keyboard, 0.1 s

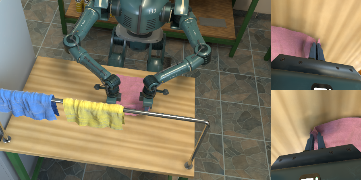R -26 1396 958, 0 100 -1, 10 1 99, 12. L 155 1370 938, 0 100 -4, -12 -4 -99, 2. Base. Camera 2210, 6 79 61, 100 -7 0

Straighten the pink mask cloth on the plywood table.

R> w1 x5 L> z3
